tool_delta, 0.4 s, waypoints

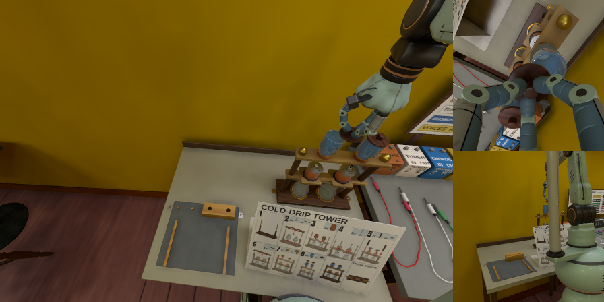R 331 344 337, 1 100 -1, 10 0 99, 10, tips 0 -10 145, 12 7 146, -12 7 146. Base. Head 6 52. Camera 1516, 0 79 61, 100 0 0

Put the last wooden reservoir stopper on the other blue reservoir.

R514523503500500500499t500518489i474487482m525487483
